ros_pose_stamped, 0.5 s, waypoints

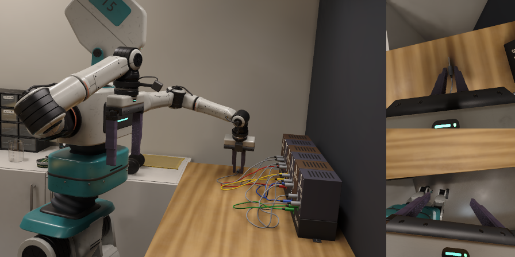R 280 -221 244, 0 0 -100, 0 -100 0, 128. L 396 644 15, -5 34 -94, 99 16 0, 22. Base. Camera 849 -1320 552, -32 93 -18, 94 34 6
right_pose: {position: {x: 0.2796, y: -0.2207, z: 0.2439}, orientation: {x: -1.000, y: 0.000, z: 0.000, w: 0.000}}
right_gripper: {position: 0.1280}
left_pose: {position: {x: 0.3961, y: 0.6443, z: 0.0155}, orientation: {x: -0.637, y: -0.751, z: -0.115, w: 0.134}}
left_gripper: {position: 0.0220}
base: {forward: 0.0000, left: 0.0000, turn_left: 0.000}

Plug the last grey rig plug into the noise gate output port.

right_pose: {position: {x: 0.2797, y: -0.2206, z: 0.2441}, orientation: {x: -1.000, y: 0.000, z: 0.000, w: 0.000}}
left_pose: {position: {x: 0.3954, y: 0.6447, z: 0.0159}, orientation: {x: -0.637, y: -0.750, z: -0.115, w: 0.133}}
left_gripper: {position: 0.0000}
base: {forward: 0.0000, left: 0.0001, turn_left: 0.000}
